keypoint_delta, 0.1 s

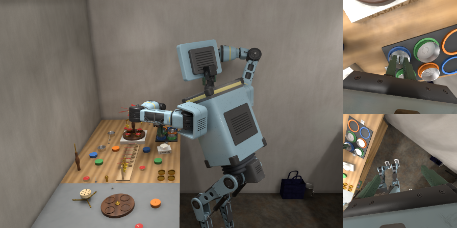R 268 592 2066, 0 100 0, 73 0 69, 110. L -106 932 1902, 0 100 -1, 53 1 85, 18. Base. Camera 1779, -1 38 93, 100 3 0

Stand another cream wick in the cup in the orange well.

L499485498 B500500500
